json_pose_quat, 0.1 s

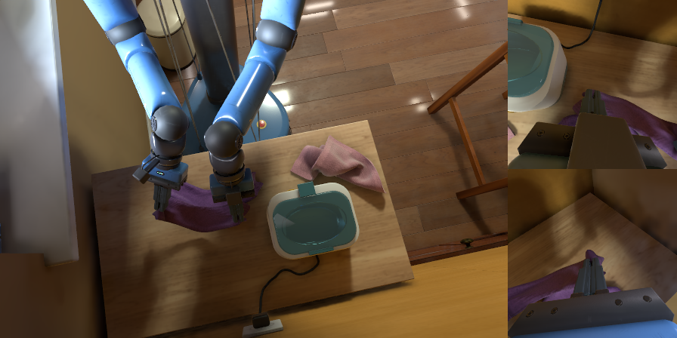R 518 -209 280, 63 -36 -69, -49 -87 0, 3. L 582 -31 280, 62 -2 -79, -3 -100 1, 3. Base. Camera 679 -6 1151, -23 4 -97, 20 98 0
{"right": {"position": [0.518, -0.209, 0.280], "rotation": [0.100, 0.890, -0.234, 0.378], "gripper": 0.003}, "left": {"position": [0.582, -0.031, 0.280], "rotation": [0.009, 0.945, -0.013, 0.327], "gripper": 0.003}, "base": [0.000, 0.000, 0.000]}

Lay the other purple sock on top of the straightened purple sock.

{"right": {"position": [0.498, -0.198, 0.264], "rotation": [0.086, 0.898, -0.200, 0.381], "gripper": 0.005}, "left": {"position": [0.551, -0.012, 0.263], "rotation": [-0.009, 0.944, 0.024, 0.328]}}
